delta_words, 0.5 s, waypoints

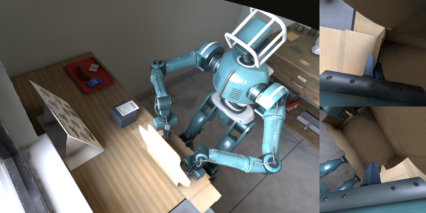R 140 982 692, 17 97 -20, -94 9 -34, 0. L 251 1083 518, -14 98 -11, -63 0 78, 2. Base. Camera 1957, 8 74 67, 99 -11 0

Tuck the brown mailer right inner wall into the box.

R left 66 up 36 away 76 tipaway 5 cw 39 tipright 14 L down 10 away 1 tipaway 1 tipright 1 close 2 B500500500
